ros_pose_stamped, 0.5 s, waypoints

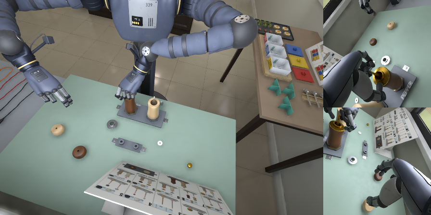R 471 -302 193, 0 0 -100, 64 77 0, 65, tips 15 7 124, 24 86 125, 6 86 125, -10 41 66, -21 39 60. L 407 -51 143, -1 -1 -100, -70 71 1, 27, tips 16 -19 107, 16 -79 107, 6 -43 73, -10 -41 64, -22 -40 56. Base. Camera 847 41 711, -55 8 -83, 1 100 9
right_pose: {position: {x: 0.4711, y: -0.3017, z: 0.1935}, orientation: {x: 0.342, y: 0.940, z: 0.002, w: 0.002}}
right_gripper: {position: 0.0648}
right_thumb: {thumb_x: 0.0145, thumb_y: 0.0066, thumb_z: 0.1243}
right_index: {index_x: 0.0238, index_y: 0.0865, index_z: 0.1255}
right_middle: {middle_x: 0.0062, middle_y: 0.0864, middle_z: 0.1252}
right_ring: {ring_x: -0.0098, ring_y: 0.0407, ring_z: 0.0662}
right_little: {little_x: -0.0210, little_y: 0.0390, little_z: 0.0596}
left_pose: {position: {x: 0.4073, y: -0.0508, z: 0.1428}, orientation: {x: 0.380, y: -0.925, z: 0.000, w: 0.007}}
left_gripper: {position: 0.0273}
left_thumb: {thumb_x: 0.0162, thumb_y: -0.0187, thumb_z: 0.1069}
left_index: {index_x: 0.0159, index_y: -0.0785, index_z: 0.1071}
left_middle: {middle_x: 0.0061, middle_y: -0.0434, middle_z: 0.0726}
left_ring: {ring_x: -0.0098, ring_y: -0.0407, ring_z: 0.0637}
left_little: {little_x: -0.0216, little_y: -0.0397, little_z: 0.0564}
base: {forward: 0.0000, left: 0.0000, turn_left: 0.000}

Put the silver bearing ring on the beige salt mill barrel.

right_pose: {position: {x: 0.4709, y: -0.3016, z: 0.1936}, orientation: {x: 0.342, y: 0.940, z: 0.002, w: 0.002}}
right_gripper: {position: 0.0650}
right_thumb: {thumb_x: 0.0142, thumb_y: 0.0063, thumb_z: 0.1243}
right_index: {index_x: 0.0242, index_y: 0.0867, index_z: 0.1254}
right_middle: {middle_x: 0.0062, middle_y: 0.0866, middle_z: 0.1252}
right_ring: {ring_x: -0.0099, ring_y: 0.0407, ring_z: 0.0658}
right_little: {little_x: -0.0213, little_y: 0.0396, little_z: 0.0589}
left_pose: {position: {x: 0.4082, y: -0.0504, z: 0.2022}, orientation: {x: 0.380, y: -0.925, z: 0.000, w: 0.007}}
left_gripper: {position: 0.0253}
left_thumb: {thumb_x: 0.0161, thumb_y: -0.0190, thumb_z: 0.1069}
left_index: {index_x: 0.0161, index_y: -0.0754, index_z: 0.1073}
left_middle: {middle_x: 0.0061, middle_y: -0.0434, middle_z: 0.0741}
left_ring: {ring_x: -0.0098, ring_y: -0.0400, ring_z: 0.0652}
left_little: {little_x: -0.0208, little_y: -0.0397, little_z: 0.0591}
base: {forward: 0.0001, left: 0.0000, turn_left: 0.000}
